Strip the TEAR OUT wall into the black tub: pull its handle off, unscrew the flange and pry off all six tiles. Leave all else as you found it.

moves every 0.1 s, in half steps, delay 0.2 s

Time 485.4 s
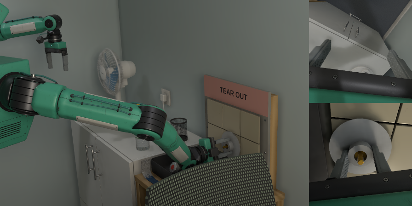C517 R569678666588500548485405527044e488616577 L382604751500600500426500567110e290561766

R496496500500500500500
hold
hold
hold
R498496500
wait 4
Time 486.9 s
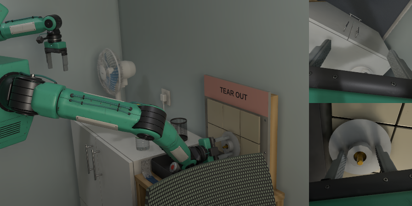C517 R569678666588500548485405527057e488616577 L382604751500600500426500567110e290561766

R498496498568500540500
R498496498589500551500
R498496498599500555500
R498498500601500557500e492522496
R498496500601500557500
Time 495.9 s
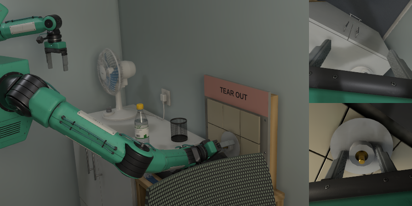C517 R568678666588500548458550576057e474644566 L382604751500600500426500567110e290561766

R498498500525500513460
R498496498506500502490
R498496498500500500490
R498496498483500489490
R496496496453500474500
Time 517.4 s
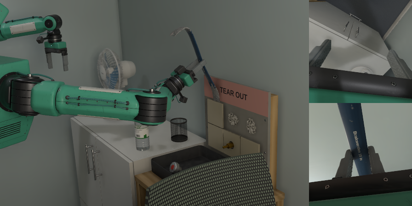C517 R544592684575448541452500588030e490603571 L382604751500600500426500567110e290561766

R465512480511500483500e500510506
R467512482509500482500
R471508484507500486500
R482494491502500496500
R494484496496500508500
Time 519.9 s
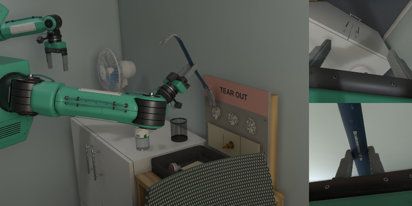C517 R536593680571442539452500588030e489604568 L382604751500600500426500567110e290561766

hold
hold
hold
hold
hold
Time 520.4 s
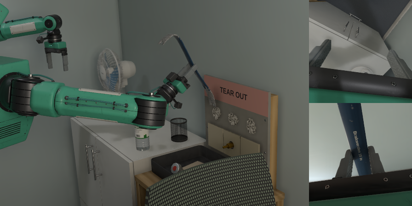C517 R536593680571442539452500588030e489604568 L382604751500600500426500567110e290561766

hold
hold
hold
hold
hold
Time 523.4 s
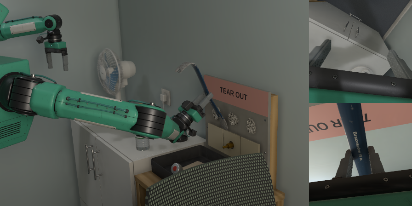C517 R548622671570440538452500588030e488613568 L382604751500600500426500567110e290561766

R482510493
R498504502498500502500
R504494502493502512500
R500484500491500514500
R496486500493500510500
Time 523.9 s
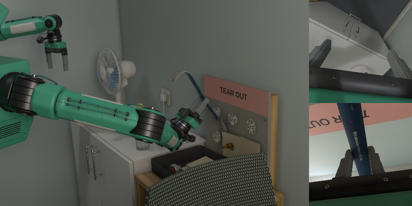C517 R545626669569437537452500588030e487615569 L382604751500600500426500567110e290561766

hold
hold
hold
hold
R496492498
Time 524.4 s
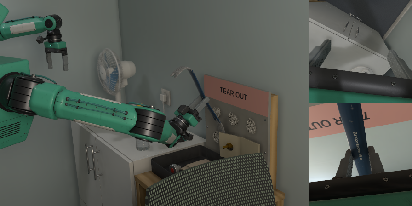C517 R545625669571442539452500588030e487614566 L382604751500600500426500567110e290561766

hold
R515488489500500502500
R535484478498500504500e501482486
R548480464496500506500e501478480
R546482460495500510500e498476470
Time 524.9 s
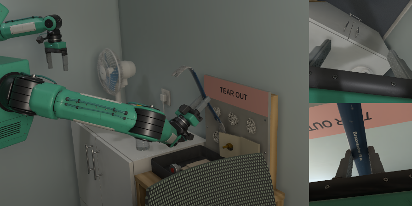C517 R548624667572443539452500588030e487612564 L382604751500600500426500567110e290561766

R530486464495500510500
R511490473496500508500
R493494482496500504500
R483496487
R475498487
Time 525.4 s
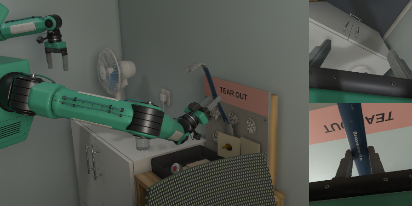C517 R555622659576451542452500588030e486608556 L382604751500600500426500567110e290561766

R471500486500500500500
R471502484
R469502484
R467498482
R467494482
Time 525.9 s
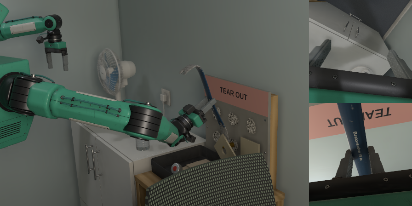C517 R549624655577451542452500588030e484607552 L382604751500600500426500567110e290561766

R477492489
hold
hold
hold
hold
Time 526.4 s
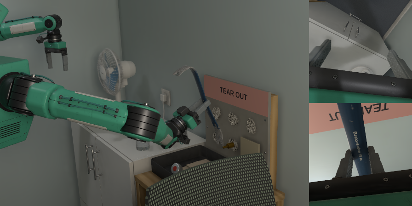C517 R544624653577452542452500588030e483607549 L382604751500600500426500567110e290561766

R496494500
R500484498
R512460495502500494500
R529438489507500490500
R545430482507500488500e502482498
R553434475507500488500e502482498
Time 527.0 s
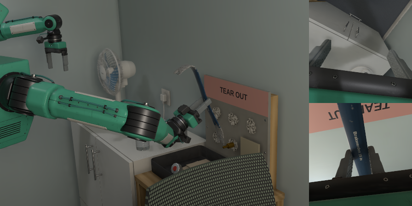C517 R546619652576449541452500588030e483605548 L382604751500600500426500567110e290561766

R558452469505500490500e502488500
R551478475504502494500
R540500494502502496500
R526516509
R511526511498500502500
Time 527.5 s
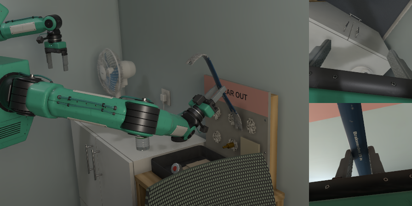C517 R561609646571442539452500588030e483603549 L382604751500600500426500567110e290561766

R506528508
R508530506498500506500
R506530504
R494524498500500498500
R480516491505500490500
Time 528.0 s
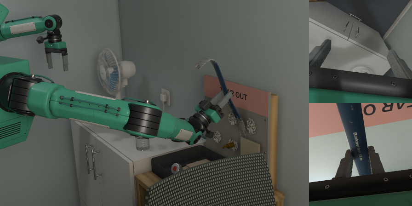C517 R565617648573445540452500588030e485607553 L382604751500600500426500567110e290561766

R471512486507500486500
R469510484509500484500
R469512484509500484500
R473512487507500488500
R488508495e503506514
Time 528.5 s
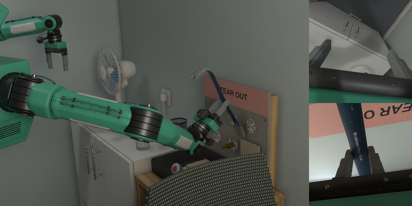C517 R560623645567436537452500588030e484611555 L382604751500600500426500567110e290561766

R502500500498502506500e502496504
R504490502493502512500e500484492
R498486502491500512500e497484482
R494486500496498506500e499492490
R496490500
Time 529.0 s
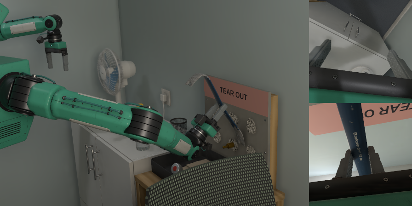C517 R558625644569438537453500588030e484609553 L382604751500600500426500567110e290561766

hold
hold
hold
R483490487500500500500
R467488472498500502500
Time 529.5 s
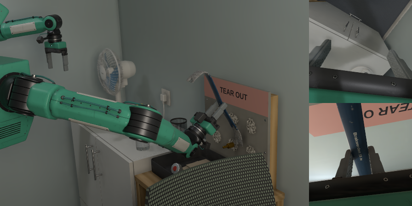C517 R558625645570439538452500588030e484609552 L382604751500600500426500567110e290561766

R445486449496500506500
R426484430493500510500
R414486417493500514500
R408490415491500516500
R408498415489500517500
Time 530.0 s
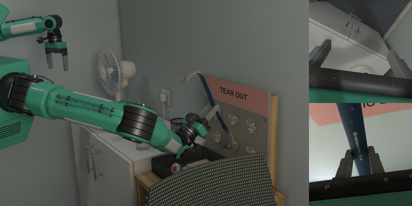C517 R546623633574446540452500588030e476601534 L382604751500600500426500567110e290561766

R408506415489500517500
R408514415489500517500
R410522421489500517500e441450439
R421532434491500516500e454464458
R437536451493500512500
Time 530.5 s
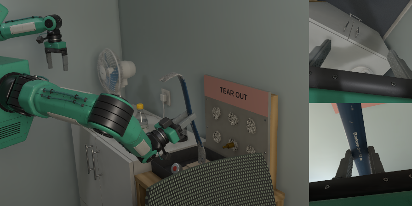C517 R522625611582463544452500588030e460586514 L382604751500600500426500567110e290561766

R456532470
R473522485498500502500
R486510493
hold
hold
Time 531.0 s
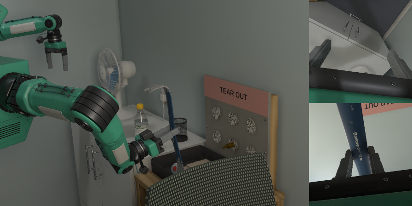C517 R510633602584472546452500588030e456583511 L382604751500600500426500567110e290561766

hold
hold
hold
R498498502
hold
hold
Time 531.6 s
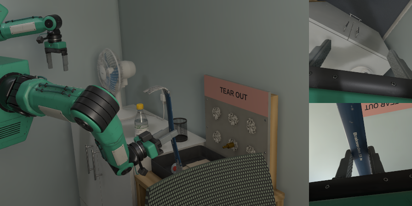C517 R509634602584472546452500588030e456583511 L382604751500600500426500567110e290561766

hold
R500502500
R502510500
R506524502
R510534505
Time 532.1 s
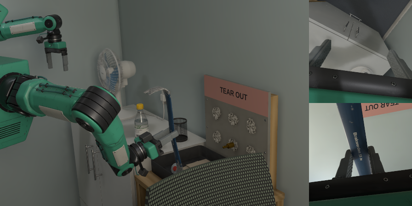C517 R510636602584472546452500588030e458584512 L382604751500600500426500567110e290561766

R520532509500500500500
R529522516
R537508522
R541498524
R541492526
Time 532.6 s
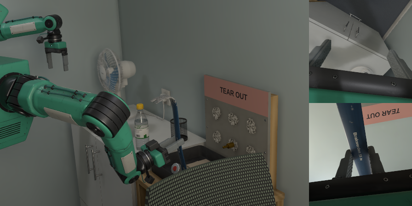C517 R517643605584472546452500588030e463590517 L382604751500600500426500567110e290561766

R541492524
R535494522
R529494518
R517494513
R510494507
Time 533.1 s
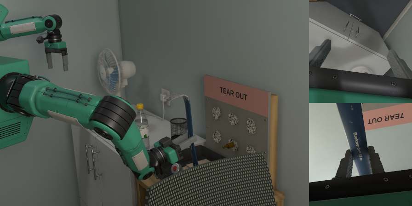C517 R528643611584472546452500588030e466593521 L382604751500600500426500567110e290561766

R502494504
hold
hold
hold
R494484504490502503500
R487474509478504509500
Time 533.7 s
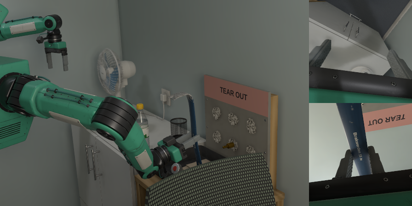C517 R529643612584472546452500588030e467593521 L382604751500600500426500567110e290561766

R479468519457504516500
R469472526441504521500
R464482532431498522500
R462498536431494522500
R460510536431488524500
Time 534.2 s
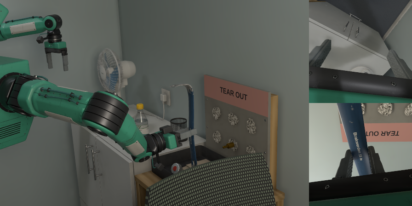C517 R525639616588503547454525585030e459585513 L382604751500600500426500567110e290561766

R458520536431484526500
R456526536432476528500
R452530538432470530500
R452536536434464533500
R450540535436460535500
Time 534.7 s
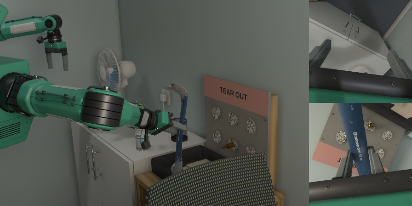C517 R516644626573555540432555548030e463586517 L382604751500600500426500567110e290561766

R452546534442456537500
R452554532446454539500e556546579
R457572526452452542500
R463588522458452542500
R471610513466460536500
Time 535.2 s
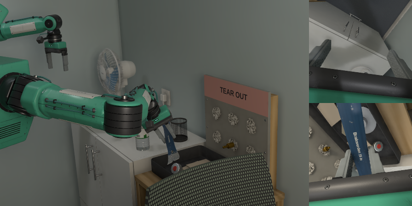C517 R504658635534592519408537487030e476598534 L382604751500600500426500567110e290561766

R482620507477470527500
R490620501487482519500
R494612502493488514500
R498598502496494508500
R498582502498496502500e506530536
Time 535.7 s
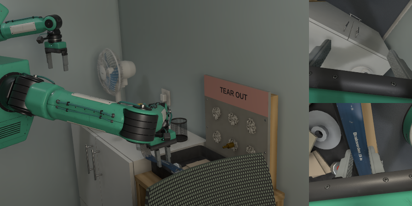C517 R500689637503600502411504455030e482610548 L382604751500600500426500567110e290561766

R500564502500498500500e504524530
R500548500
R498532500500500500500
R498518498
R498508500
